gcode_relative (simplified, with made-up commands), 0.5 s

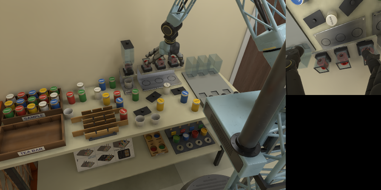R 676 231 227, 27 -8 -96, 30 95 0, 143, tips 0 -85 177, 30 124 158, 0 82 179, -30 125 156. Base. Camera -402 600 962, 73 -15 -66, -19 -98 1

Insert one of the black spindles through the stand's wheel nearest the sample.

G91 G1 X-21.3 Y-25.4 Z-11.3 A-0.5 B0.6 C-7.5 S111.0
M100 (thumb) 0.0 10.1 -1.1
M100 (middle) 0.0 -17.1 -0.4
